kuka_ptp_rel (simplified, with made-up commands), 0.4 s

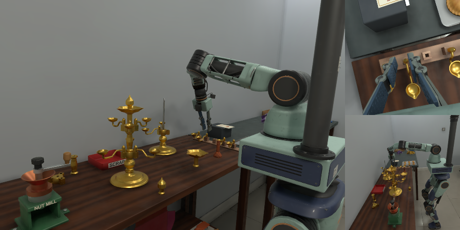R joints -2 77 -65 66 53 56 39, 596 -390 93, 1 -37 -93, -100 0 -1, 28. Torso joints 398. Base. Camera -216 786 413, 67 -72 -18, -73 -68 3

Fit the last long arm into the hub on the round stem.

PTP_REL {A1 -0.12, A2 1.31, A3 1.40, A4 1.01, A5 0.64, A6 -2.31, A7 -0.17}
